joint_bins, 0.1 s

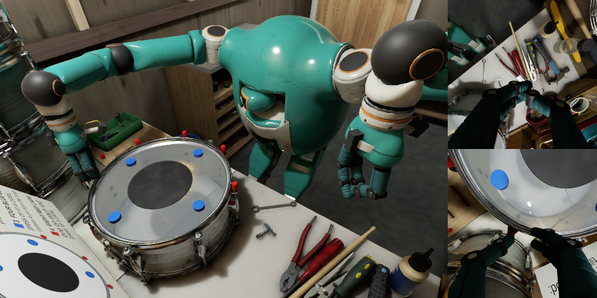R joints 105 55 -63 70 89 -100 -23, 615 -214 941, 0 0 -100, 48 88 0, 25, tips 0 -21 145, 12 21 146, -12 21 147. L joints 84 106 -36 123 -65 100 99, 369 349 1029, 1 1 -100, 61 80 1, 0, tips 0 -1 139, 12 7 141, -12 0 145. Torso joints 405. Base. Camera 718 385 1378, -55 -54 -64, -66 75 -7

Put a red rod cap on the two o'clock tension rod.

128 128 128 128 128 128 128 53 128 128 128 128 128 128 128 128 128 128 128 128 128 128 128 128 0 128 128 128 128 128 128 128 128 128 128 128 128 128
